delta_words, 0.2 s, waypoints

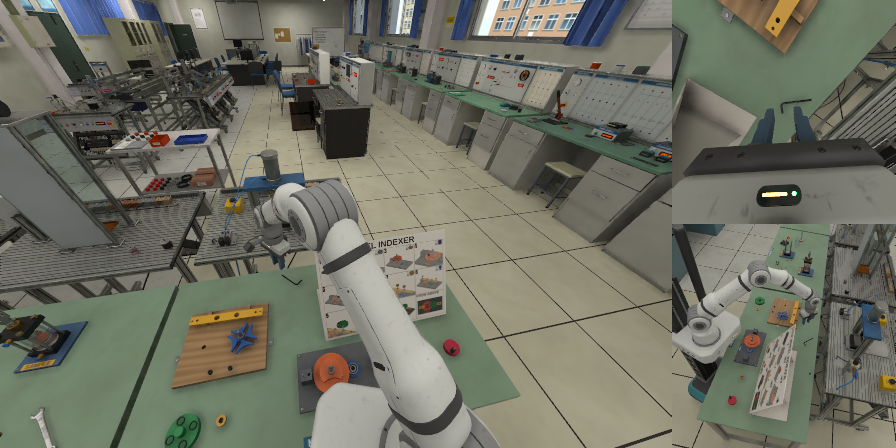R -212 651 535, -2 100 -3, -78 1 63, 27. Base. Camera 835, 0 65 76, 100 0 0

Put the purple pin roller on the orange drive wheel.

R right 22 down 15 away 48 tipnear 1 ccw 3
